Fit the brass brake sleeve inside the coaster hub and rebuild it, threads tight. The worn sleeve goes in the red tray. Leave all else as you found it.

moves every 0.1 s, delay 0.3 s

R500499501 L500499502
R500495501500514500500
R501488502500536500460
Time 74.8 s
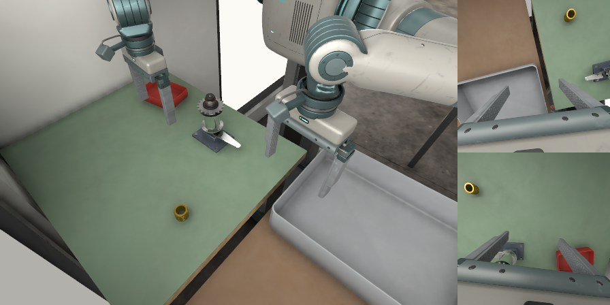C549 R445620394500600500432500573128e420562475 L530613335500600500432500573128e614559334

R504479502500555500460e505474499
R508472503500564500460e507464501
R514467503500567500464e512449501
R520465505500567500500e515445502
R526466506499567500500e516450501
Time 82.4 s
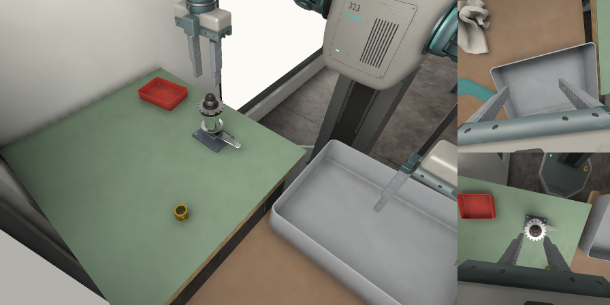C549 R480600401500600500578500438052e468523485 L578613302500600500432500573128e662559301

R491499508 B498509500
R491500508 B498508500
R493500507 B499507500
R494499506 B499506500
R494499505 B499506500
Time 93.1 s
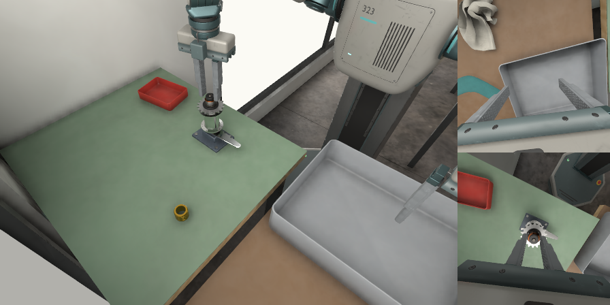C549 R482613400500600500585500448034e470535484 L586613297500600500432500573128e670559295

R500499501500574500500
R500499501500573500500e508483495
R501499501500573500500
R500499501500559500500
R501499502500537500466
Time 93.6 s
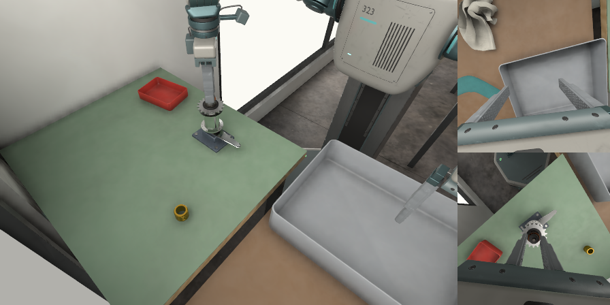C549 R482613400501600500492500400034e473528484 L586613297500600500432500573128e670559295

R500499502500517500500
R501499502
hold
hold
R501499502500484500500
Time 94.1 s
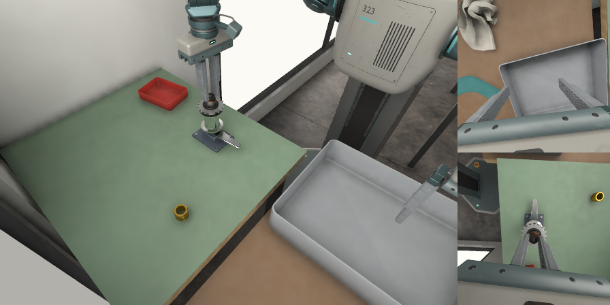C549 R482613400501600500426500433024e476523483 L586613297500600500432500573128e670558295

R501499502500461500500
R501499502500439500500e492516499
R501499502500429500500
R501499502500426500500
R501499502500426500500e492518499
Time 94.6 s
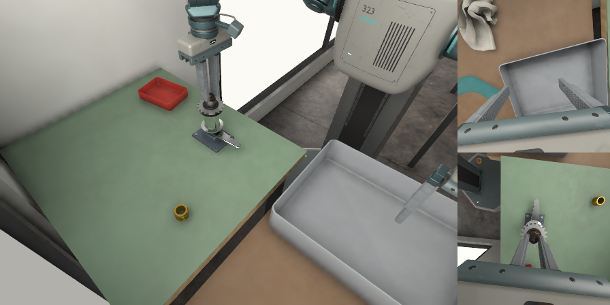C549 R482613400501600500431500428024e475524483 L586613297500600500432500573128e670558295

R501499502500425500500
R501499502500425500500
R501499502500425500500e493517498
R501499502500426500500
R501499502500426500500
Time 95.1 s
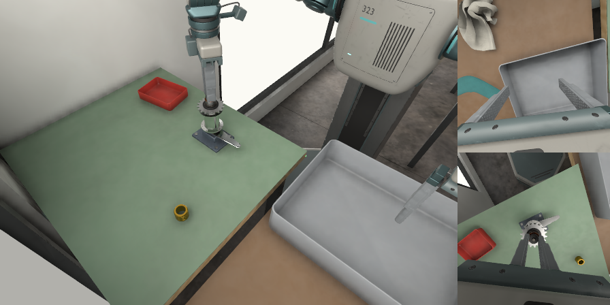C549 R482613400500600500537500407024e472531484 L586613297500600500432500573128e670559295

R501499502500426500500e495514498
R500499502500426500500
R500499502500427500500
R500499502500428500500e496512497
R500499502500429500500
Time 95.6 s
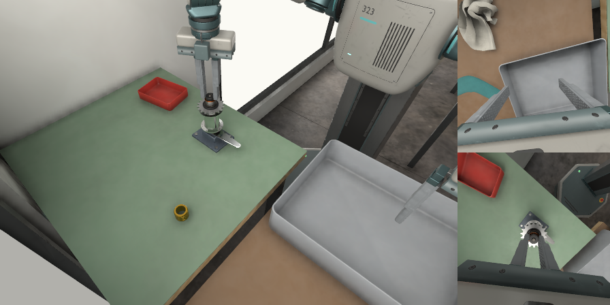C549 R482613400500600500598500481024e469538484 L586613297500600500432500573128e670559295

R500499502500430500500
R500499502500430500500
R500499502500430500500e497511498
R500499502500429500500
R500499502500429500500
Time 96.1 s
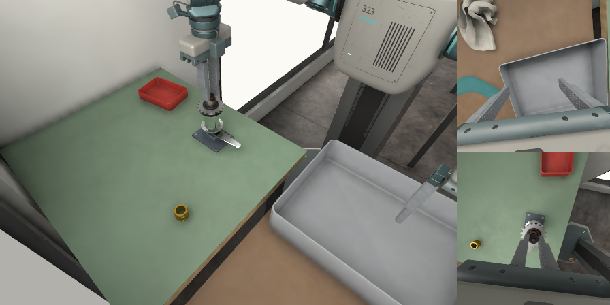C549 R482613400500600500563500577024e467543484 L586613297500600500432500573128e670558295

R500499502500429500500e497511498
R500499502500430500500
R501499501500430500500
R501499501500434500500e498508498
R501499501500453500500
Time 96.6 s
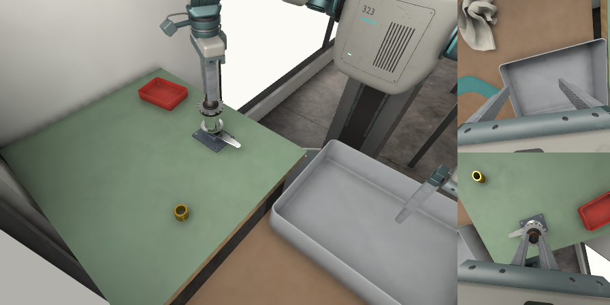C549 R482613400500600500455500589024e466548484 L586613297500600500432500573128e670559295

R501499502500475500500
hold
hold
hold
R501499502500500500510
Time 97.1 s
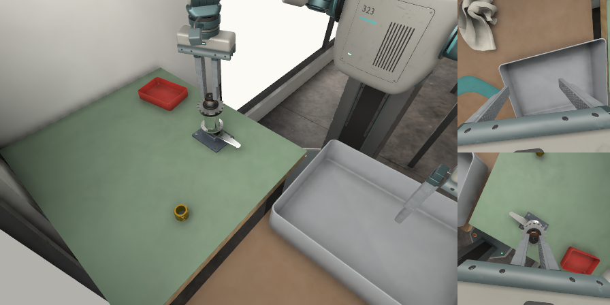C549 R482613400500600500404500527024e465551484 L586613297500600500432500573128e670559295

hold
R500499501
hold
R500500500500504500500
R500500501500524500500
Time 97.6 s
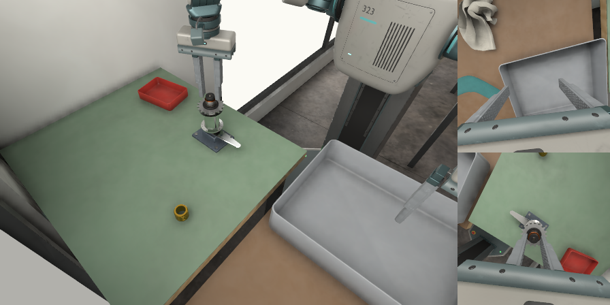C549 R482613400500600500403500526034e465551484 L586613297500600500432500573128e670559295

R501499501499546500500
R501499501499562500500e502492500
R501499501500568500500
R500499501500570500500
R500499501500570500500e503489498
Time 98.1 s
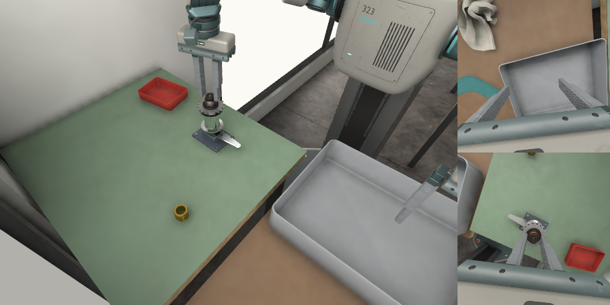C549 R482613400500600500408500539034e465551484 L586613297500600500432500573128e670559295

R500499501500570500500
R501499501500570500500
R501499501500571500500e503490499
R501499501499572500500
R500499501499573500500
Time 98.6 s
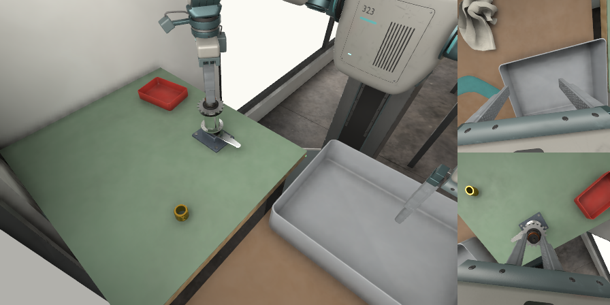C549 R482613400500600500495500600034e466546484 L586613297500600500432500573128e670559295

R500499502500573500500e504487499
R500499502500573500500
R501499501500573500500
R501499501500574500500
R501499501500574500500e505487497
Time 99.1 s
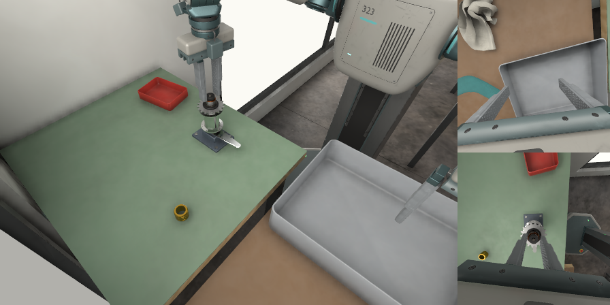C549 R482613400500600500579500561034e468541484 L586613297500600500432500573128e670559295

R500499501500574500500
R501499501500573501500
R501499502500573500500e506485497
R501499501500573500500
R500499501500574500500
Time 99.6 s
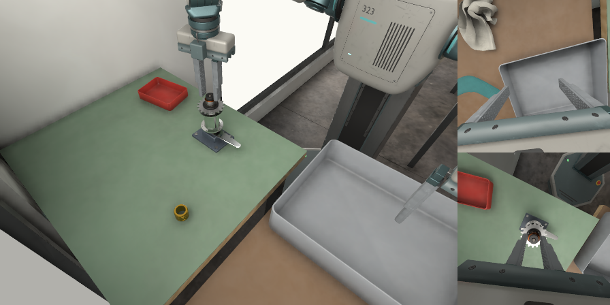C549 R482613400500600501590500457034e470535484 L586613297500600500432500573128e670559295

R500499501500574500500e508484496
R500499501500574500500
R501499501500573500500
R501499501500559500500
R501499502500537500466
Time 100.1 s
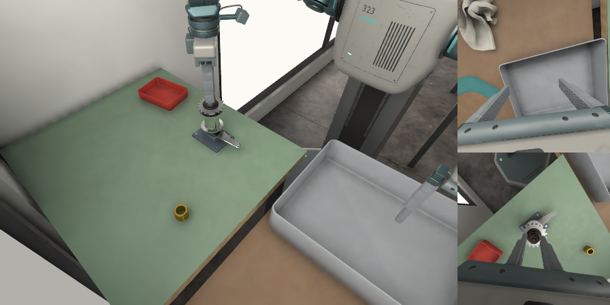C549 R482613400501600500492500400034e473529483 L586613297500600500432500573128e670558295

R500499502500517500500
hold
hold
hold
R501500502501484500500
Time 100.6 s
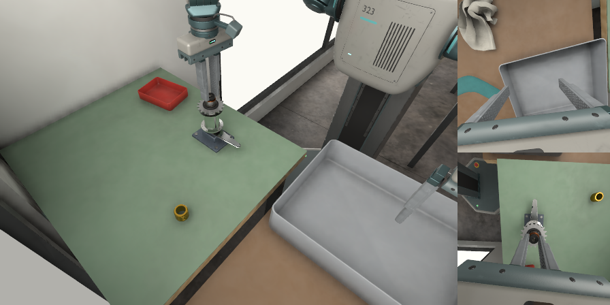C549 R482612400501600499425500433024e475523483 L586613297500600500432500573128e670559295

R501500502501460500500e495509497
R501500502500439500500
R501500502500429500500
R500500502500427500500e491519499
R500500502500426500500
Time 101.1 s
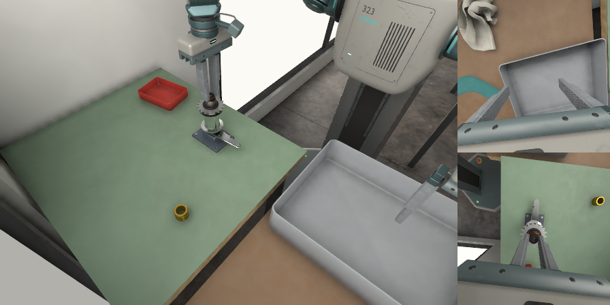C549 R482612400500600500437500423024e475524483 L586613297500600500432500573128e670558295

R500500502500426500500
R500500502500426500500e493517498
R500500502500426500500
R500500502500426500500
R500500502500426500500e494516499
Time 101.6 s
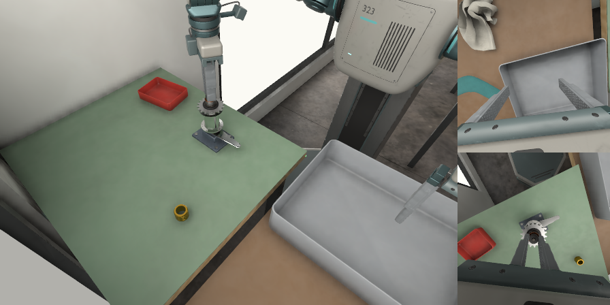C549 R482612400500600500538500408024e471532484 L586613297500600500432500573128e670558295

R500500502500426500500
R500500502500427500500
R500500502500428500500e496513497
R500500502500429500500
R501500501500429500500
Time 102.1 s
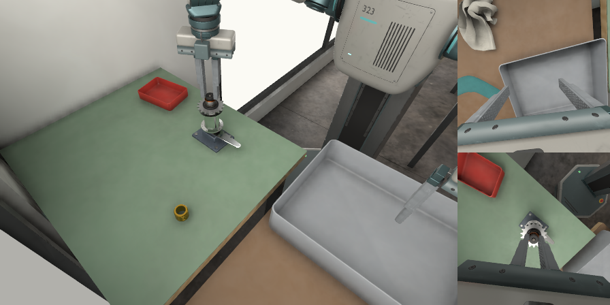C549 R482612400500600500600500492024e469538484 L586613297500600500432500573128e670558295

R501500501500429500500e496512498
R501500501500430500500
R501500502500430500500
R501500502500430500500e497511499
R501500502500429500500
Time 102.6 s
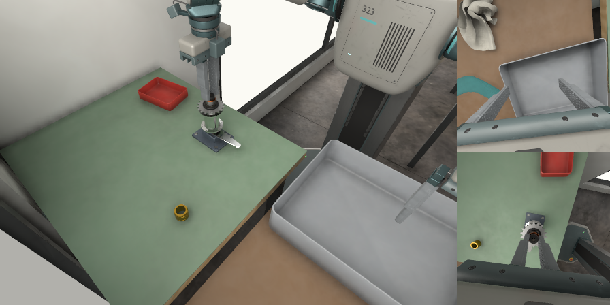C549 R482612400500600500555500584024e467544484 L586613297500600500432500573128e670559295

R501500502500429500500
R501500502500429500500e497511498
R501500502500430500500
R501500502500433500500
R501500502500453500500
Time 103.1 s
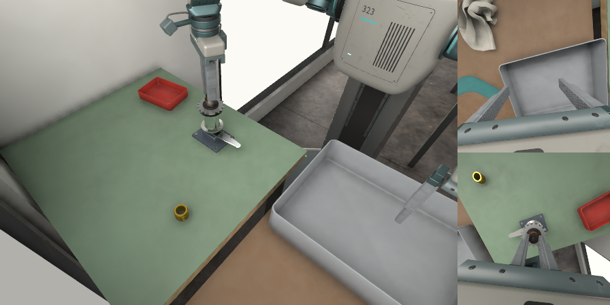C549 R482612400500600500455500589024e466548484 L586613297500600500432500573128e670559295

R501500502500475500500
hold
hold
hold
R501500502500501500510
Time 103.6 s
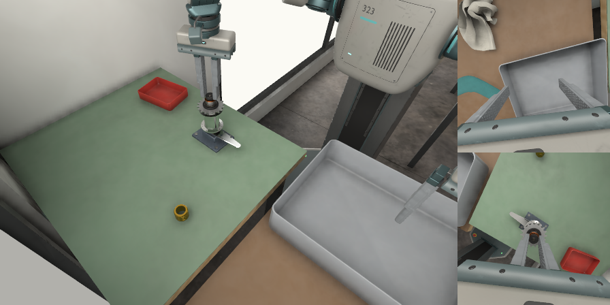C549 R482612400500600499404500527024e465552484 L586613297500600500432500573128e670558295

hold
hold
R500499501500500500500
R500499501500504500500e501497498
R500499501500523500500e502493497
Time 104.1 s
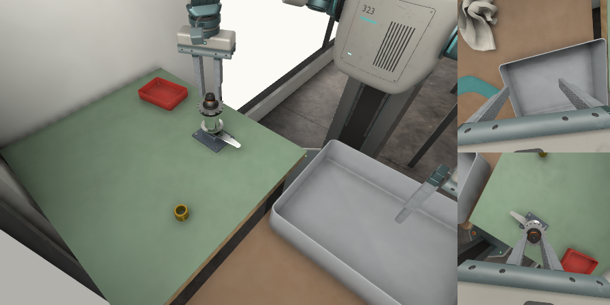C549 R482612400500600499403500526034e465552484 L586613297500600500432500573128e670558295

R500499501500546500500
R500499501500562500500
R501499501500568500500e502491498
R501499501500570500500
R501499501500570500500
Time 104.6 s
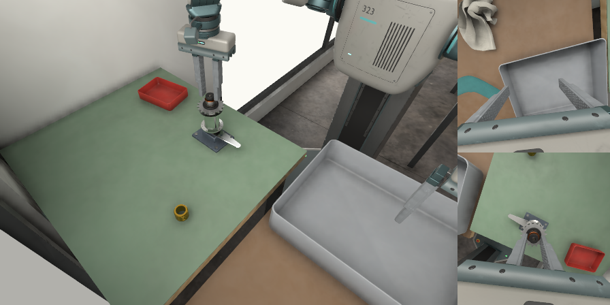C549 R482613400500600500412500547034e465550484 L586613297500600500432500573128e670559295

R501499501499570500500e503490499
R500499501499570500500
R500499501500571500500
R500499501500572500500e503490498
R501499501500573500500
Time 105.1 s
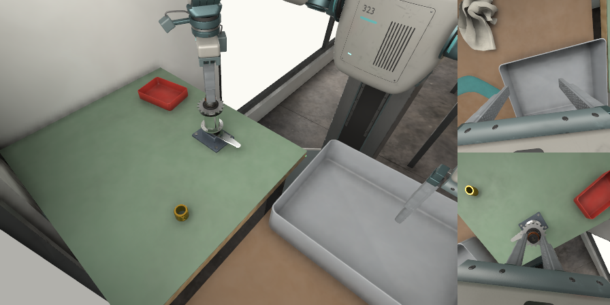C549 R482612400499600500485500599034e466546484 L586613297500600500432500573128e670558295

R501499501500573500500e504487499
R501499501500573500500
R500499501500573500500
R500499502500574500500e505487498
R500499501500574501500
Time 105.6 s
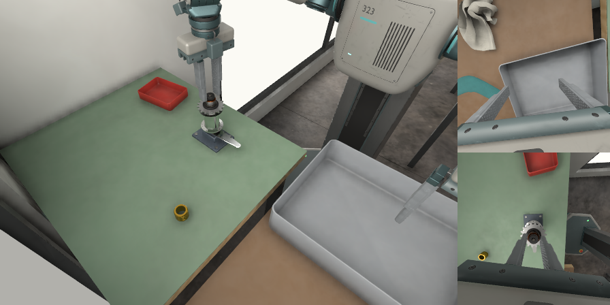C549 R482612400500600501585500552034e468541484 L586613297500600500432500573128e670558295

R500499501500574501500
R501499501500573501500e505487498
R501499501500573500500
R501499501500573500500e507484498
R501499501500574500500
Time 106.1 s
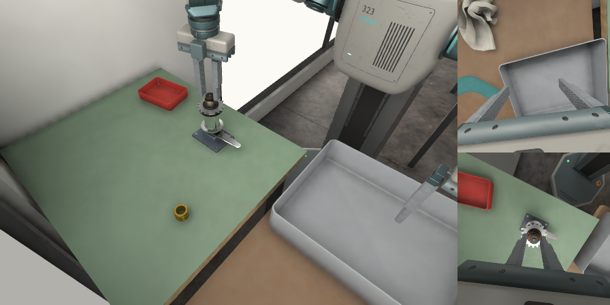C549 R482612400500600501585500448034e470536484 L586613297500600500432500573128e670559295

R500499501500574501500
R500499501500574501500e508483496
R501499501500573500500
R501499501500559500500
R501499502500537500466
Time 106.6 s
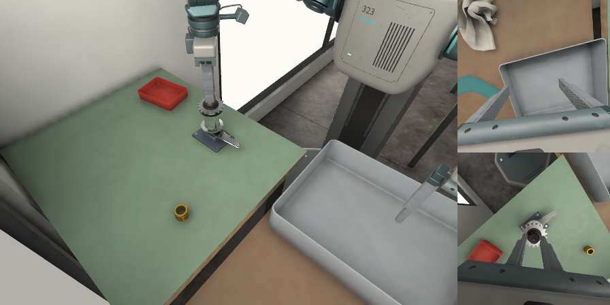C549 R482612400501600501503501400034e473529483 L586613297500600500432500573128e670559295

R500499501500517500500
hold
hold
hold
R500500502500484500500
